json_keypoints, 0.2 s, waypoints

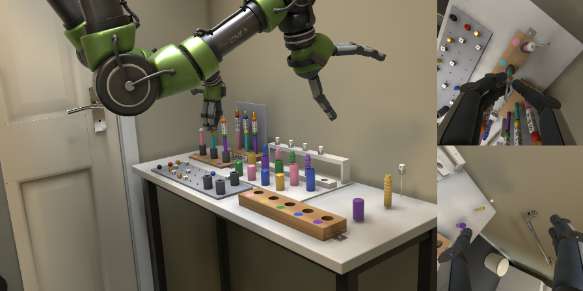R 578 -348 300, 78 -24 -58, 47 -39 79, 126, tips 0 -75 146, 12 74 147, -12 74 147. L 658 294 122, -9 4 -100, 88 47 -6, 5, tips 0 12 146, 12 -14 148, -12 -7 145. Base. Camera -174 -952 416, 55 80 -24, 81 -58 -7
{"right": {"points": [484.4, -320.1, 368.9, 544.2, -319.8, 241.7, 612.5, -376.8, 357.7], "thumb": [0.0, -74.9, 145.6], "index": [11.5, 73.7, 146.7], "middle": [-11.5, 73.7, 146.7]}, "left": {"points": [668.7, 288.9, 241.5, 669.0, 299.4, 121.3, 647.3, 287.8, 122.7], "thumb": [0.0, 11.6, 145.6], "index": [11.5, -13.6, 147.8], "middle": [-11.5, -6.7, 145.2]}, "base": [0.0, 0.0, 0.000]}

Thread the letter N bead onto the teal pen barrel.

{"right": {"points": [484.5, -319.9, 368.9, 544.3, -319.7, 241.7, 612.6, -376.6, 357.7], "index": [11.5, 73.6, 146.8], "middle": [-11.5, 73.6, 146.8]}, "left": {"points": [668.6, 288.9, 241.4, 672.5, 301.3, 121.0, 643.7, 286.0, 122.9], "thumb": [0.0, 16.6, 144.5], "index": [11.5, -17.6, 146.8], "middle": [-11.5, -11.7, 145.2]}, "base": [0.0, 0.1, 0.000]}
